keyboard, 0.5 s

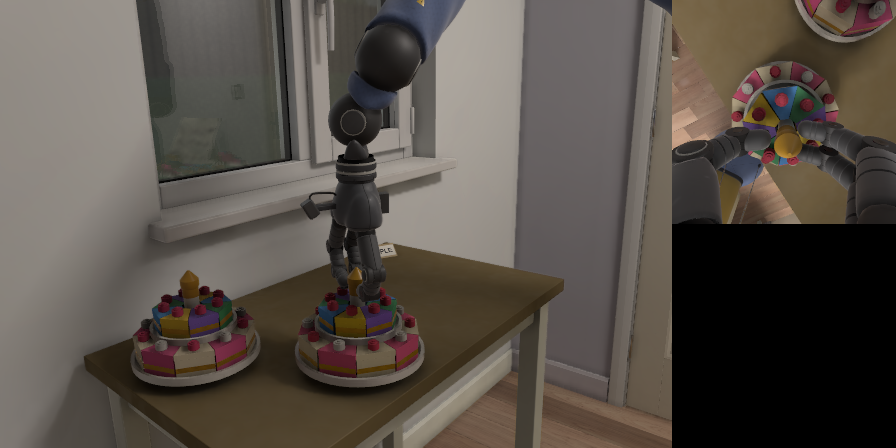R 21 315 802, -1 100 4, -30 -4 95, 29, tips 0 -27 159, 15 25 160, -15 25 160. Base. Camera 441, -1 25 97, 100 4 0

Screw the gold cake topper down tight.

> d1 w1 q36 x9 thumb 0 5 0 index 0 -5 0 middle 0 -5 0
